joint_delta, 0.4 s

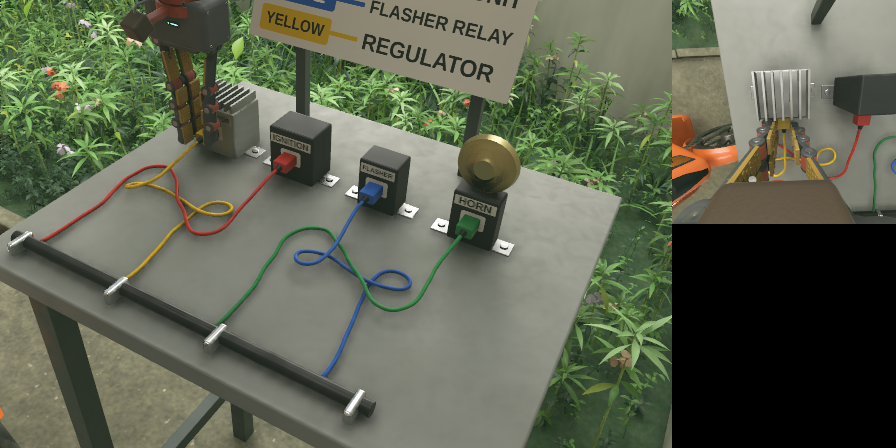R joints -16 36 28 75 -1 41 8, 667 184 54, 1 -1 -100, 15 -99 1, 18. Torso joints 262. Camera 163 -429 509, 63 47 -62, 62 -78 4

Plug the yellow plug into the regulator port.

R500500500501502504497511
